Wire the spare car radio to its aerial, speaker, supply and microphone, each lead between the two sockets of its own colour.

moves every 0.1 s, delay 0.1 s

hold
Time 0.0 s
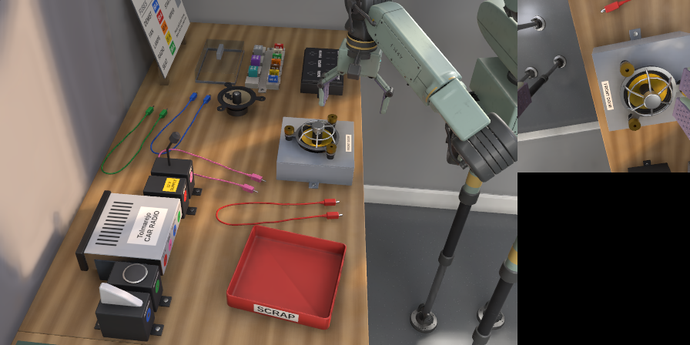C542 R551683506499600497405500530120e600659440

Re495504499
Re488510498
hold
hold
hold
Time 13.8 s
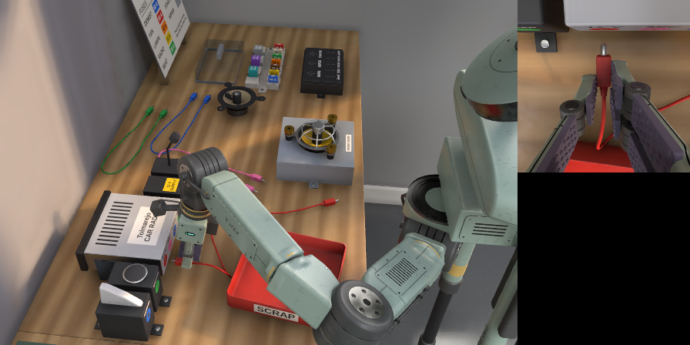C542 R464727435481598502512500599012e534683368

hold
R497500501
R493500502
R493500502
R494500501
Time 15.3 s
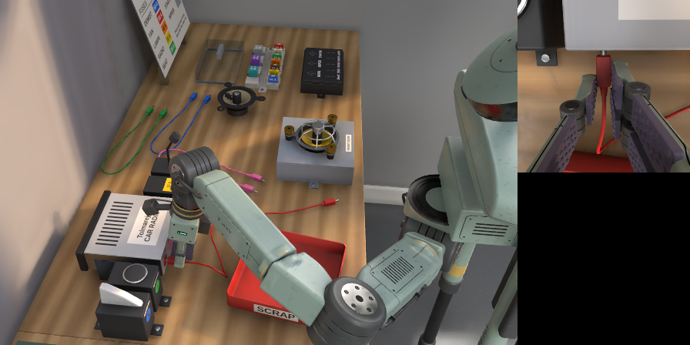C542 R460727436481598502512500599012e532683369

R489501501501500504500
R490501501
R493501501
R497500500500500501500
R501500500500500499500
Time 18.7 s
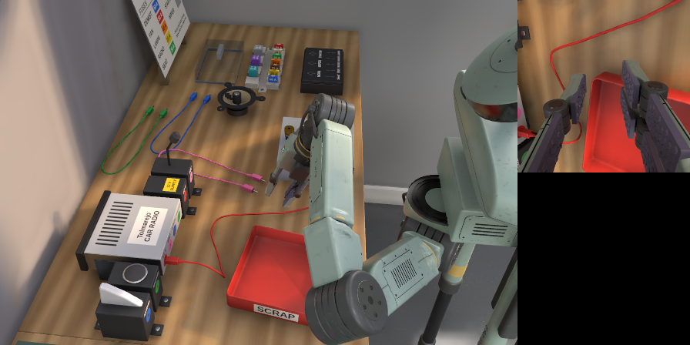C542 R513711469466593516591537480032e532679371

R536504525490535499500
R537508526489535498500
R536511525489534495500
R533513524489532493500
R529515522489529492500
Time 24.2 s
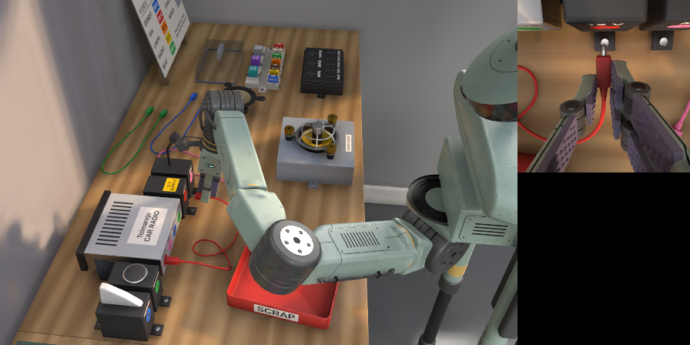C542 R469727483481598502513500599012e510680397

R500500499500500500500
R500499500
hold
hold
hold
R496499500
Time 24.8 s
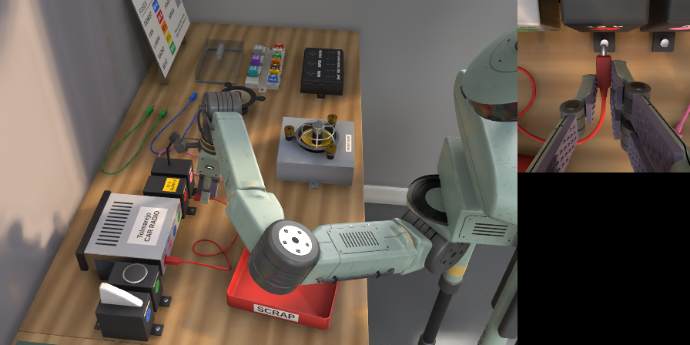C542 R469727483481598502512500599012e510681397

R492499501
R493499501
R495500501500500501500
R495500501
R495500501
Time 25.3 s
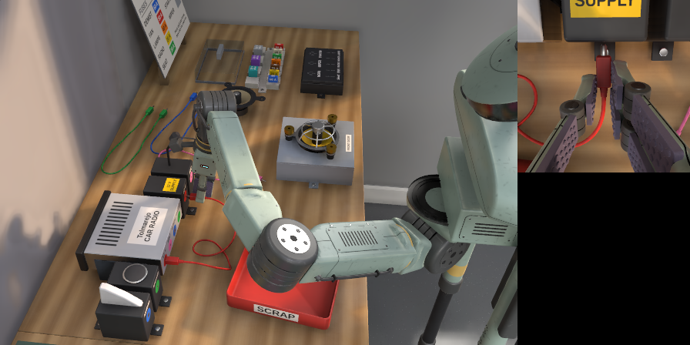C542 R466727483481598502512500599012e509681398

R496500500
hold
hold
R495500500500500502500
R492500501500500503500
R490500501501499503500
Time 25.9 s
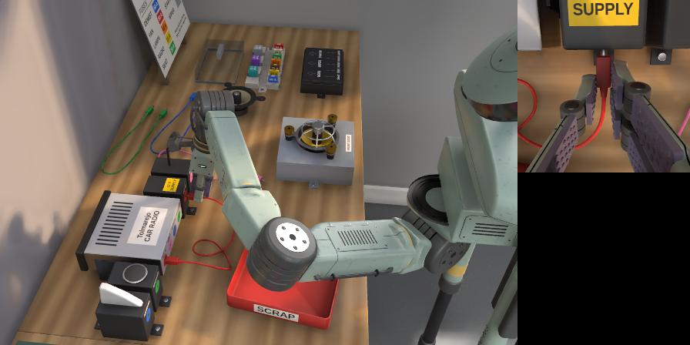C542 R465727484481598502513500599012e509681399

R488501501501499504500
R490501501501500504500
hold
R497500500500500501500
R501499499500499499500
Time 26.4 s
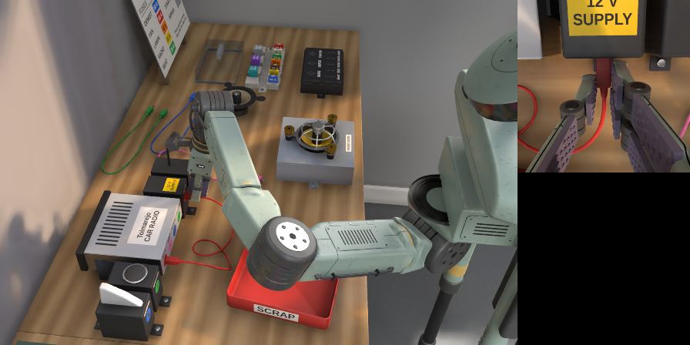C542 R464727484479598502513500599012e509681399

R502499499500499498500
hold
hold
R500500500500500500500
hold
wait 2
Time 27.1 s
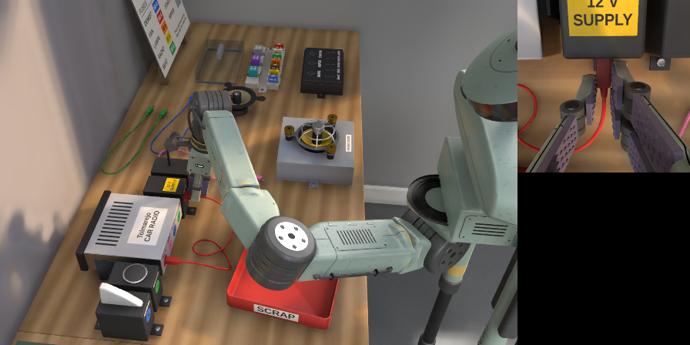C542 R464727484481598502512500599012e509681399

R501500500500500500510
R501500500500500500509
hold
hold
R500499500
R503486500500504501500
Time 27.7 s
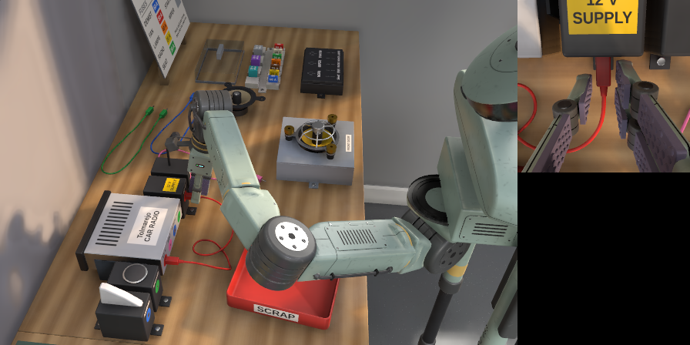C542 R464727484481598502513500599021e509681399

R508471500500509502511
R512468502499519506500
R514476504498529509500
R513485505497534511500
R513491505496535512500
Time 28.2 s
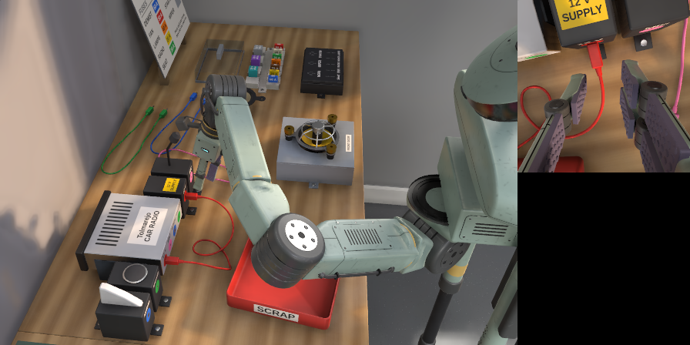C542 R469714485472596509545505589032e512678395

R512495506494535512500
R512497506492535512500
R511498506491534511500
R511498506490534511500
R511499506489534510500e499507497
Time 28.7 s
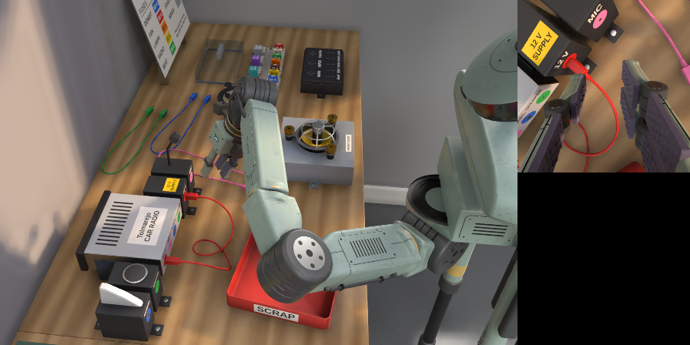C542 R475712488461590518584527547032e514680391

R511499506487534510500e497507500
R511499506486534509500
R511500506486533508500
R511501507486534507500
R511501507485534507500
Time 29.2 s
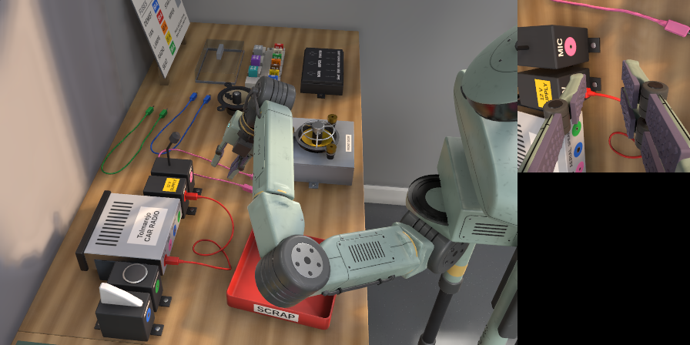C542 R481712491458588522587546481032e513682391

R510502507484534506500
R510504506484534504500
R510506507485533502500
R510507507485534502500
R510507507485534501500
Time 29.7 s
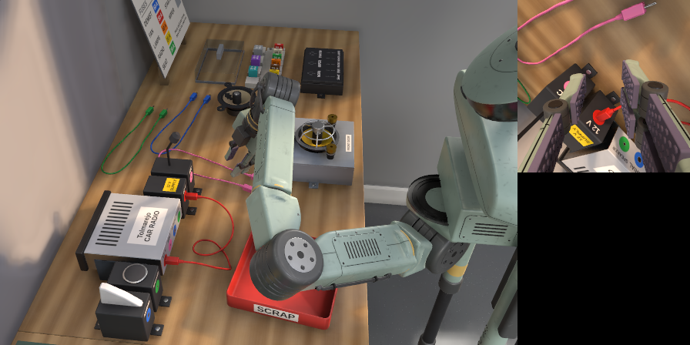C542 R487713495464591522551538423032e510683395

R509508507485534499500
R509509507485535498500
R509510507487535497500
R508510506489533496500e489512519
R508509506490530496500e490511518
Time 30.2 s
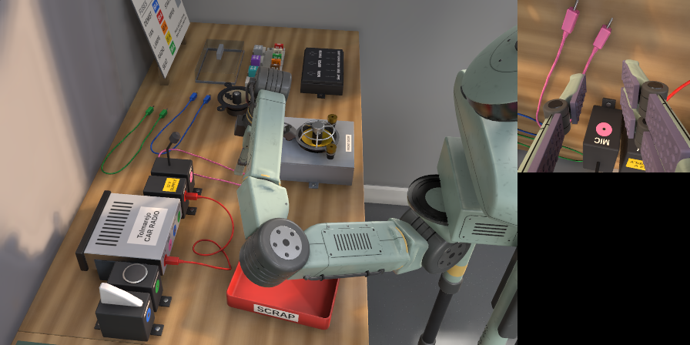C542 R492718499479597515490513401032e506685403

R506508505492525496500e495501513
R504506504495518497500e501490506
R502503502497510498500e502491502
hold
hold
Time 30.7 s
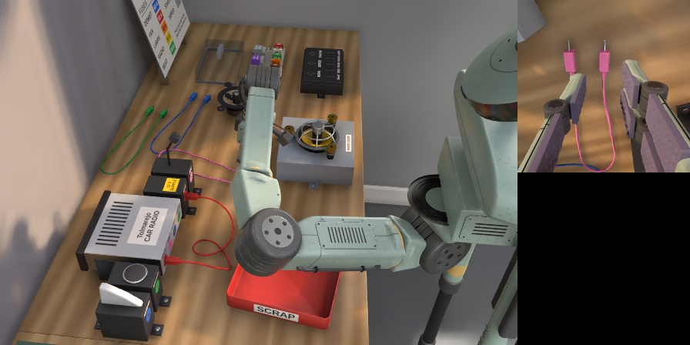C542 R495722501490599509452503412032e503685409

R497506502498500496493
R494514504495500492500
R491520506492501490500
R491521506492501489500e494501523
R492521506492501489500e497495521
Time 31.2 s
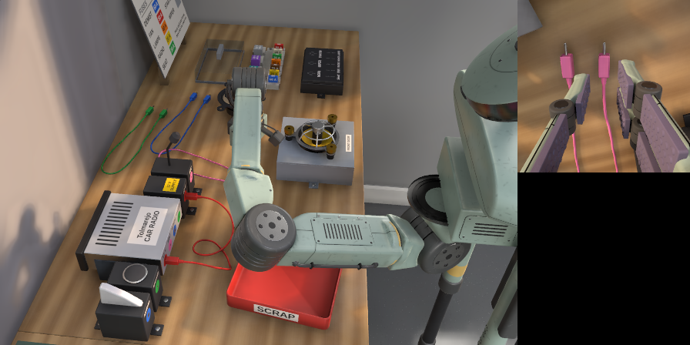C542 R492728503503600500452501413025e501687417

R492520505493501490500e497498519
R496518503496501494500e496506512
R499515501498500497500
R500508499
hold
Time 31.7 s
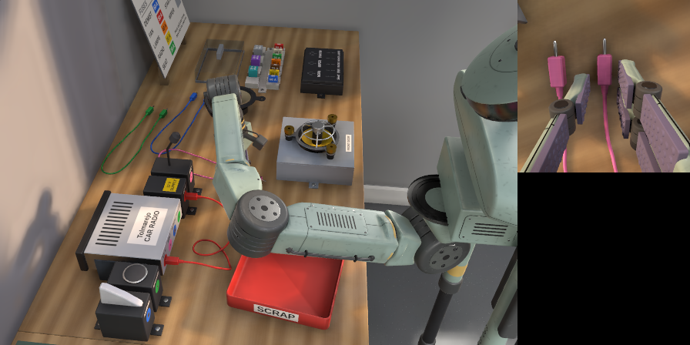C542 R490737505516598491451500413025e499689423

hold
R500500500500500500475
hold
hold
hold
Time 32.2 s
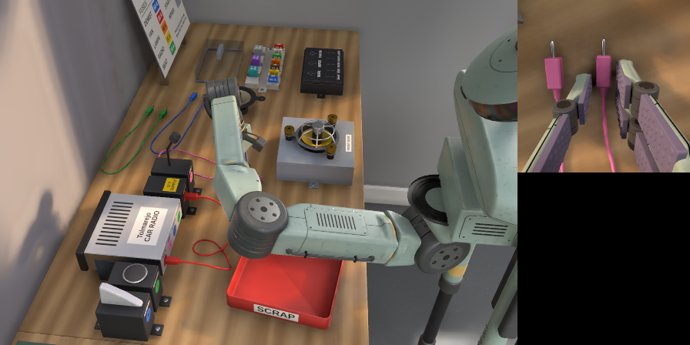C542 R490738505516598491451500413019e499689422

hold
hold
hold
hold
R499483496501497502500
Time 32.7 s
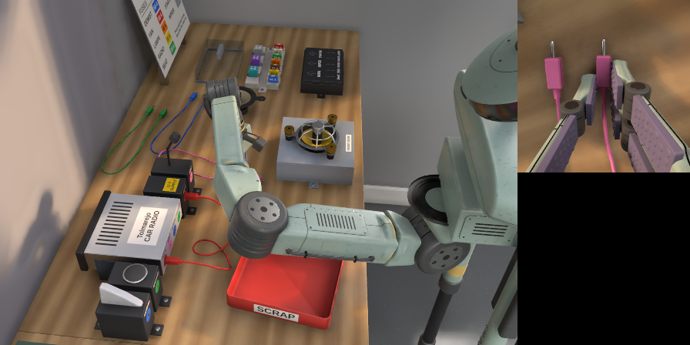C542 R490738505516598491451500413012e499689422

R497467492502493505500
R496461485504484511500
R496466481506475515500
R495473480509470517500
R496480480511469517500e520488460
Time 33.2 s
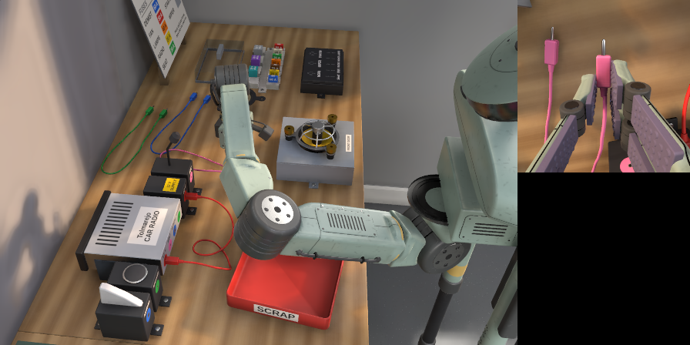C542 R488722498498600501478500402012e507677408

R496486481512469515500e516501462
R495488481514469512500e517501465
R494490481515468509500e513509469
R494491480515467507500e510514473
R494494479515466504500e513509475
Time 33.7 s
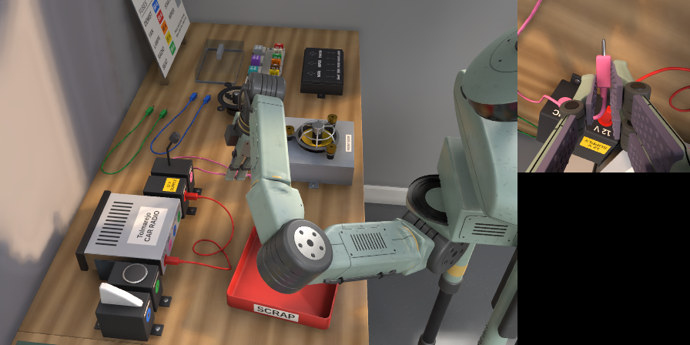C542 R486715488471595514528523407012e514678392

R493494479515466502500
R493495480515467500500
R492497479515466498500
R492499479515466497500
R492500480514466496500
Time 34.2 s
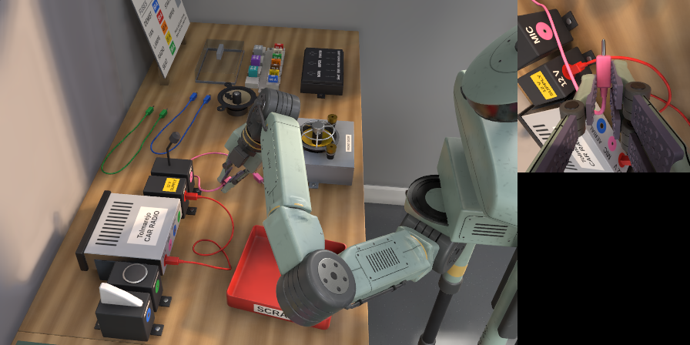C542 R482712477457589517575545451012e522680380

R492500480514466495500
R492501479514466494500
R492502479514466494500
R492503480513466494500
R491504479513465493500
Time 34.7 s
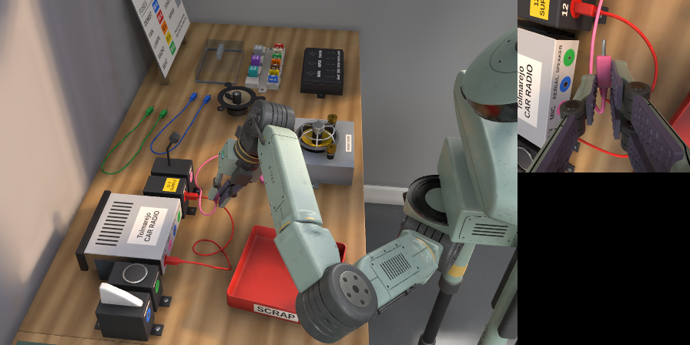C542 R477712464456589512588540525012e530679372

R491504479513466493500e506502494
R491505480512466492500
R491508480511466491500
R491509481510467491500
R490511481509467491500
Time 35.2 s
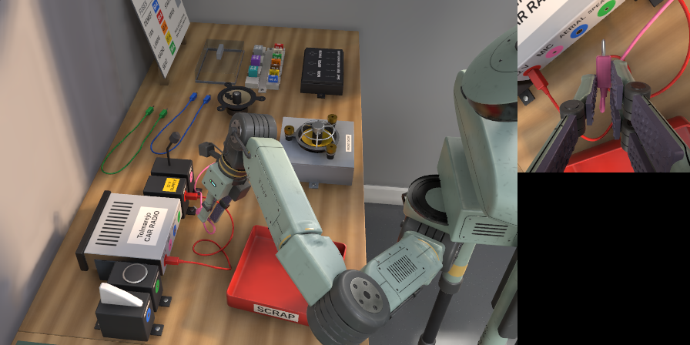C542 R473715454463593507561519577012e533679370

R488515482507468490500
R487519485505472489500
R488520491503482490500
R490519496501491492500
R494512499500496496500
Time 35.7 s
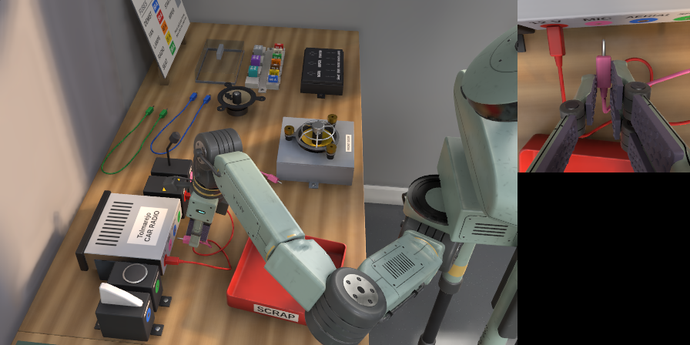C542 R466725446480598503514500599012e530681372

hold
hold
hold
hold
R500500500
R499500500
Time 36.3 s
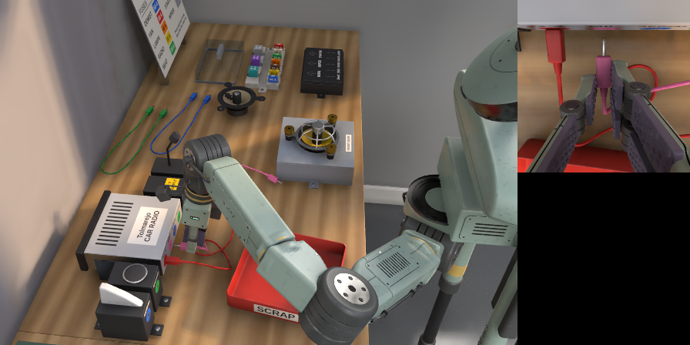C542 R465727446482598502512500599012e529681372

R496500501500501500500
R494500501
R494500501
R495500501
R495500501
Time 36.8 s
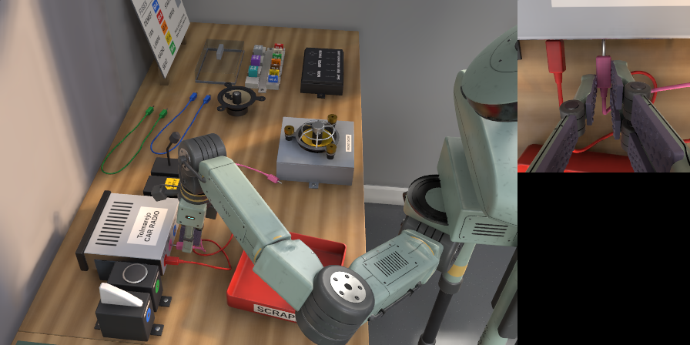C542 R463727446482598502513500599012e528681373

R496500500
R498500500
hold
hold
R495500501500500501500
R491501501500500502500
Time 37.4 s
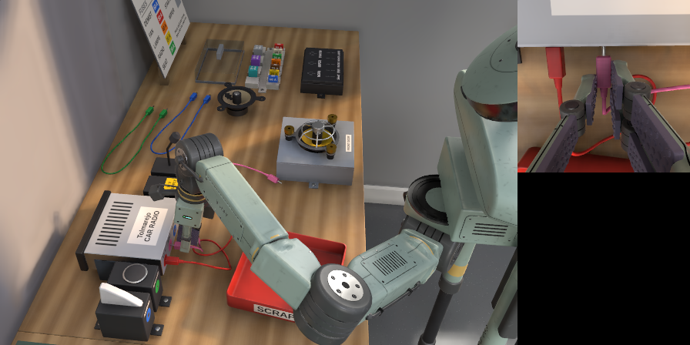C542 R461727446482598502513500599012e527681374

R489501501500500503500
R488501501500500504500
R490501501
R492501501
R496501500501500501500
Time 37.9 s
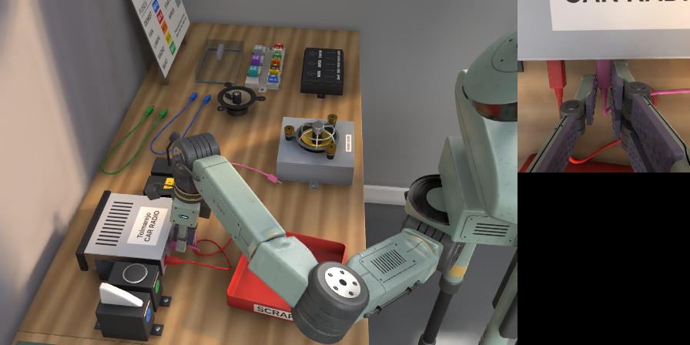C542 R460727446481598502513501599012e526681375

R500500500501500499500
R501500500
R501500500
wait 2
R501500500499500500510
R501500500499500500509
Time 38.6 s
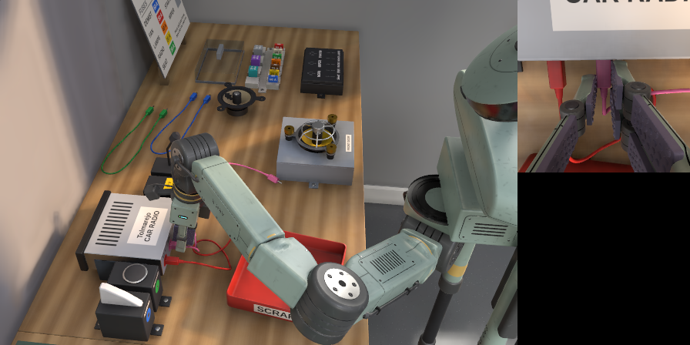C542 R459727446482598502513500599012e526681375

hold
hold
hold
hold
R502491501500502500500
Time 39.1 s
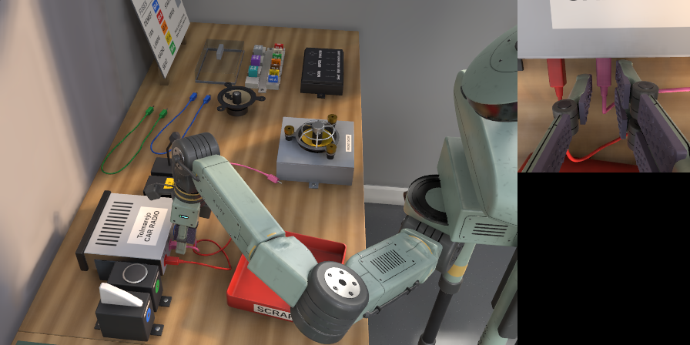C542 R460727446482598502513501599021e526681375

R506475503500505502500
R511468509499512506511
R516472516497523511500
R517482521495531513500
R517490523493533514500
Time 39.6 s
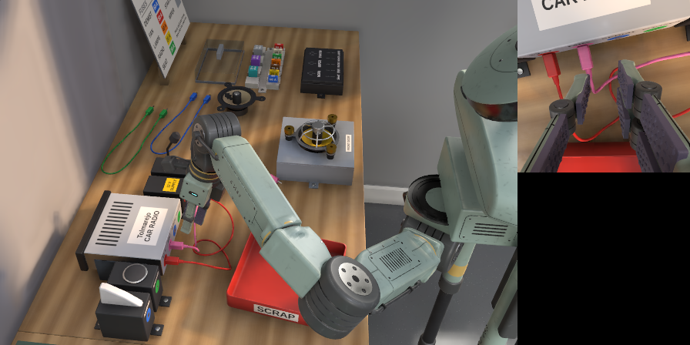C542 R466714453469595506543509590032e530677374

R517495525491534513500
R516497525490533510500e494506502
R516498526489534508500e491506505
R515499525488534507500
R516499526488535507500
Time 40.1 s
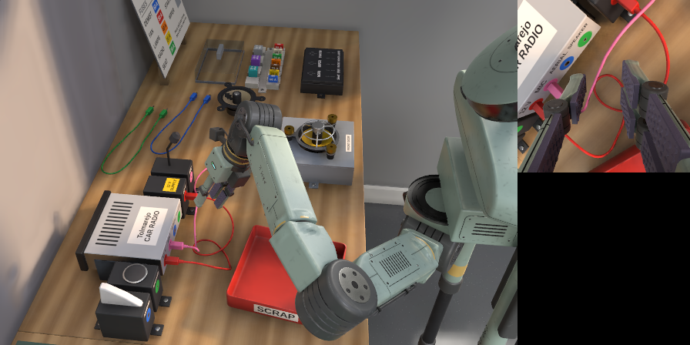C542 R475712467457589512584535542032e528678375

R515499526488534506500
R514500525487533505500
R515500526487534505500
R515500526487535505500
R515501526488534505500
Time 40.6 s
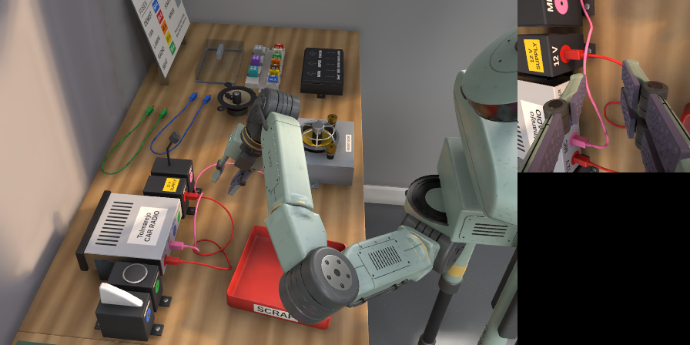C542 R483712481457589518585546475032e521678382

R515501526487535506500
R515502526487535506500
R515503526488535506500
R515505526488535506500
R515506526488534506500
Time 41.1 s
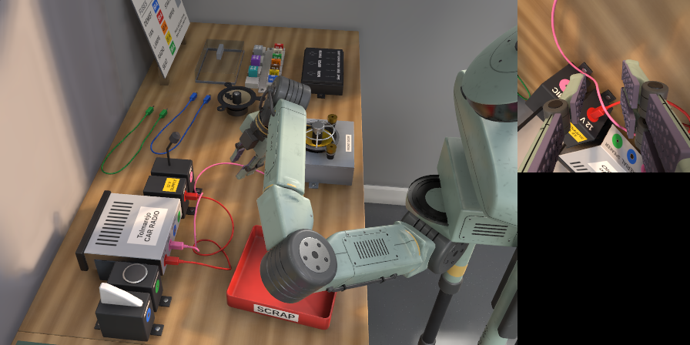C542 R491713495461589524544540420032e514678392

R515508526488534506500
R515510526488534506500
R514513526488534506500
R513514525489533505500
R513515523489531504500
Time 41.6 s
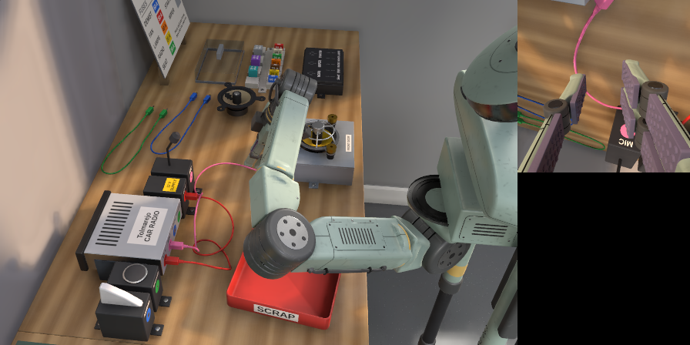C542 R499719509468591526482521404032e507680405

R511514519491526503500
R508511515494520502500
R505507509497512501500
R502503503499505501500
hold
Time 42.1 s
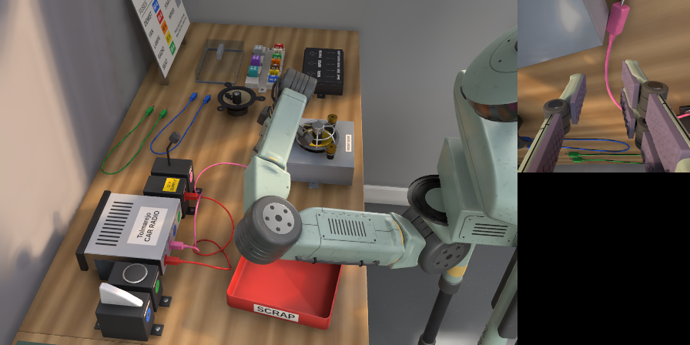C542 R503724516473593525453510413032e503682412

R500500500500500500500
hold
R498503501498501498486
R495509503494502495500
R493514505491503492500
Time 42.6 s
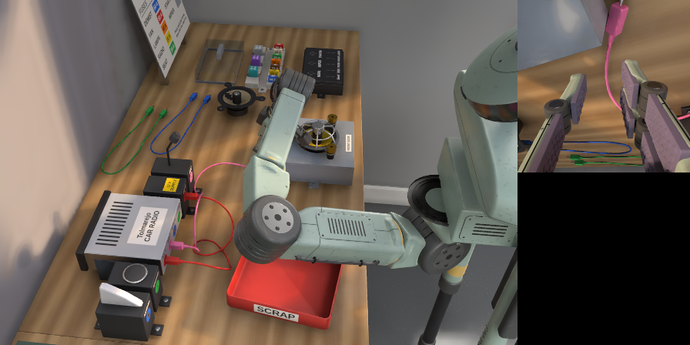C542 R502725516475594524451509413029e503682413

R492517506489503491500
R491518506489503491500
R491518505490503492500
R493518504493503493500
R496517503496502496500
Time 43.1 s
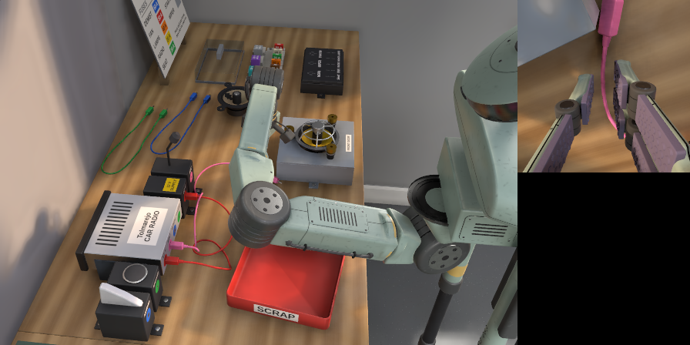C542 R498735519492599506447501415018e500685425

R498513502
R499505501499500500500
hold
R500501500500500500482
hold
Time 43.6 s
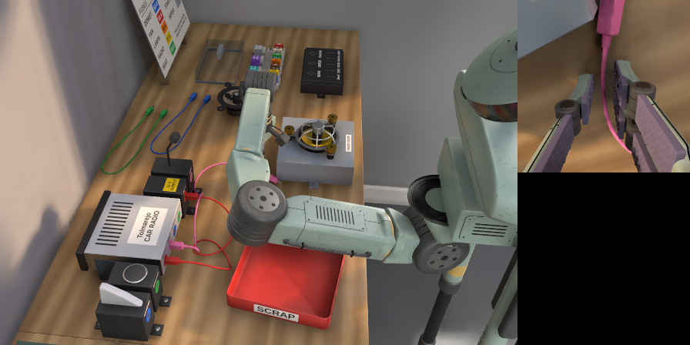C542 R497739520495600503446500416018e499688428

hold
R500500500
hold
hold
hold
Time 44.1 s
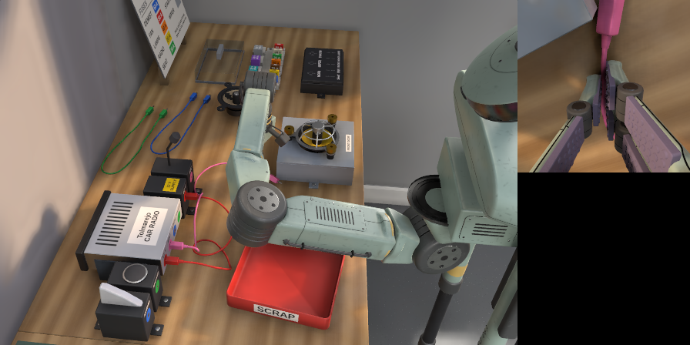C542 R497739520495600503446500416003e499688428

hold
hold
hold
R493498502500499500500
R486496503500497500500
R482497504500496500500
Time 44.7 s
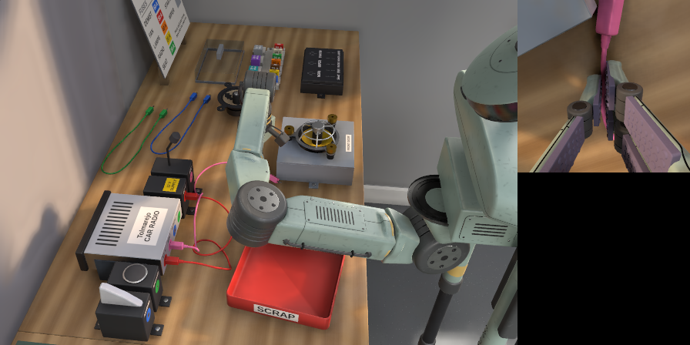C542 R496739520495600503447500415002e499688428

R481499504501496501500
R483501504501497501500
R487503503500498501500
R493503501
hold
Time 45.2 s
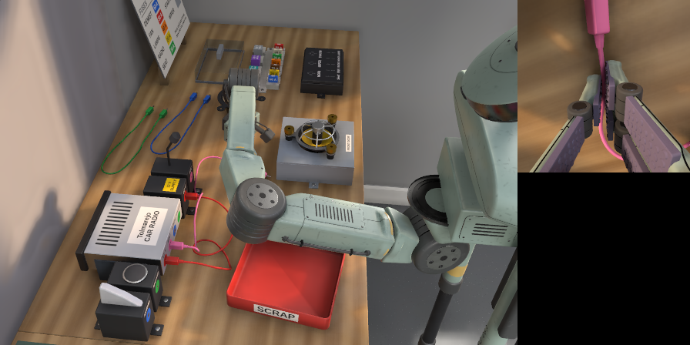C542 R487738522494600503452500412002e498688431

hold
hold
hold
hold
R500500500500500500518
